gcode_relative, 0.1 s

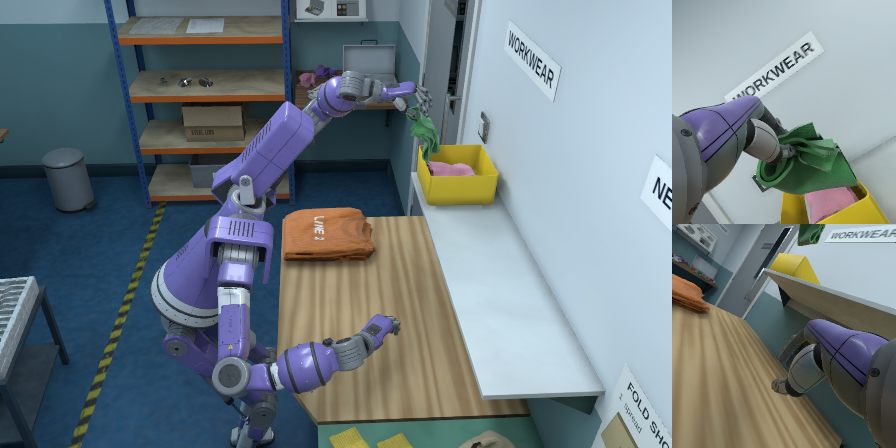R 464 -273 952, 37 44 -82, 52 63 57, 28, tips 15 25 125, 21 69 125, 4 68 125, -13 69 122. L 597 129 1444, 66 -5 -75, -75 5 -66, 1, tips 19 -38 124, 22 -56 127, 9 -53 126, -12 -78 122. Base. Camera 262 -1467 2141, 4 83 -56, 100 -5 1

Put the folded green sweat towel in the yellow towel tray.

T2 G91 G1 X7.9 Y2.8 Z0.6 A0.0 B-0.2 C0.3 S0.0
